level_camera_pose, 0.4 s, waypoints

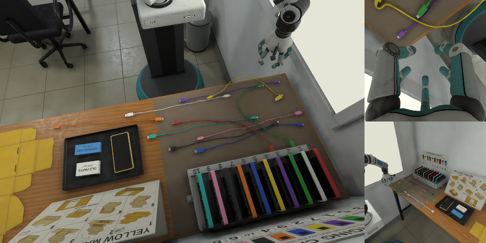R 394 682 603, 10 99 6, -20 -4 98, 73, tips 0 -45 147, 42 -14 147, 26 36 146, -26 36 146, -43 -14 146. Base. Camera 1599, -2 92 39, 100 2 0
R598671401510599506480496598073t500500500i500500500m500500500r500500500l500500500 B500500500

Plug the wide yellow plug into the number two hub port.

R598670401511599506480496598073t500501500m500501500 B514498500
